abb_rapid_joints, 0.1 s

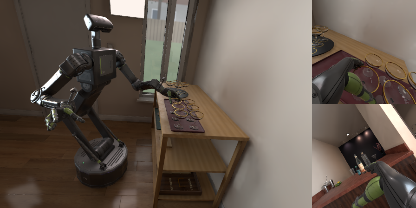R joints -41 25 38 129 131 41 -29, 315 -574 1030, 95 -30 -12, -23 -89 40, 96, tips 15 -12 123, 21 106 124, 4 106 125, -13 107 122, -28 104 102. L joints 37 12 -38 91 -16 -77 117, 646 119 929, 69 -35 -64, -45 -89 0, 96, tips 16 12 123, 21 -105 124, 4 -106 125, -12 -106 122, -28 -104 102. Torso joints 427. Base. Camera 792 -973 1386, -25 88 -42, 95 31 9
T_ROB_R: MoveAbsJ [-41.3,25.1,38.0,128.9,131.0,41.0,-29.1], vmax, fine, tool0;
T_ROB_R: g_MoveTo 96.0;
T_ROB_R: Set_thumb [14.9,-12.0,123.1];
T_ROB_R: Set_index [21.1,105.6,124.2];
T_ROB_R: Set_middle [3.9,106.3,125.3];
T_ROB_R: Set_ring [-12.6,106.7,121.6];
T_ROB_R: Set_little [-28.2,104.4,102.2];
T_ROB_L: MoveAbsJ [36.7,11.6,-37.6,91.0,-16.3,-77.3,116.9], vmax, fine, tool0;
T_ROB_L: g_MoveTo 96.0;
T_ROB_L: Set_thumb [15.5,12.5,122.8];
T_ROB_L: Set_index [21.2,-105.3,123.9];
T_ROB_L: Set_middle [4.1,-106.4,125.1];
T_ROB_L: Set_ring [-12.2,-106.2,122.0];
T_ROB_L: Set_little [-28.2,-104.4,102.2];
Set_torso [427.5];
Set_base [0.0,0.0,0.0];

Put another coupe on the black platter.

T_ROB_R: MoveAbsJ [-41.3,25.2,38.0,129.0,131.1,41.1,-29.2], vmax, fine, tool0;
T_ROB_L: MoveAbsJ [37.5,12.1,-38.9,90.1,-15.7,-77.1,118.0], vmax, fine, tool0;
T_ROB_L: g_MoveTo 81.8;
T_ROB_L: Set_thumb [15.0,6.3,123.8];
T_ROB_L: Set_index [21.2,-95.2,125.1];
T_ROB_L: Set_middle [4.1,-100.6,125.1];
T_ROB_L: Set_ring [-12.2,-102.3,122.0];
T_ROB_L: Set_little [-28.2,-101.5,104.2];
Set_base [0.0,0.1,0.0];
